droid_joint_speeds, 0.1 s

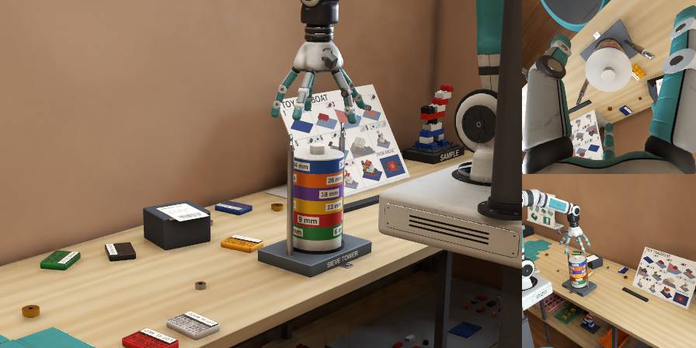R joints 1 -2 117 0 64 0, 470 -7 323, 0 0 -100, 100 -2 0, 158, tips 0 -90 147, 110 -35 132, 52 72 147, -53 72 147, -106 -35 135. Torso joints 653. Base. Camera -638 1409 646, 65 -72 -25, -74 -67 0

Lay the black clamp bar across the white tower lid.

[0.00, 0.00, 0.00, 0.00, 0.00, 0.00, 0.00, 0.000, 0.000, 0.000, 0.000, 0.000, 0.000, 0.000, 0.000, 0.000, 0.000, 0.000, 0.000, 0.000, 0.000, 0.000, 0.000, 0.000, 0.000, 0.00]
